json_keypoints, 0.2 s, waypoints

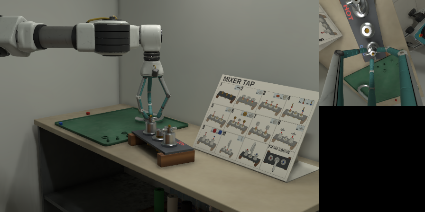R 411 -574 125, 0 0 -100, -1 100 0, 37, tips 0 -25 200, 22 12 200, -22 12 200. Base. Camera -1182 -1189 571, 91 34 -24, 35 -94 1
{"arm": {"points": [410.9, -573.2, 245.5, 411.0, -602.3, 125.6, 410.6, -545.1, 125.4], "thumb": [0.0, -25.0, 199.6], "index": [21.9, 11.9, 199.7], "middle": [-21.8, 12.4, 199.7]}, "base": [0.0, 0.0, 0.000]}

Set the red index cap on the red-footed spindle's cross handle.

{"arm": {"points": [422.6, -551.4, 269.0, 422.5, -580.3, 149.1, 422.1, -523.4, 148.9], "index": [21.7, 12.0, 199.7], "middle": [-21.6, 12.5, 199.7]}, "base": [0.1, -0.1, 0.000]}
